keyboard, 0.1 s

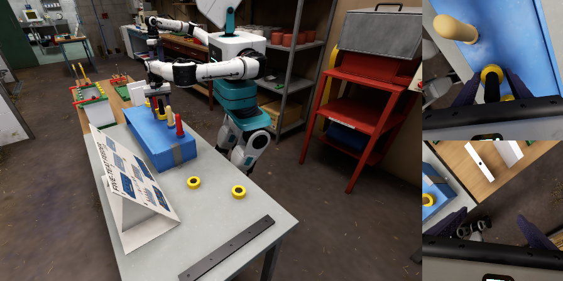R -368 367 1434, 0 100 0, 21 0 98, 128. L -284 513 989, 0 100 0, -97 0 -25, 65. Base. Camera 643, -3 57 82, 100 4 0

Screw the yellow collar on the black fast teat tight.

L> x19
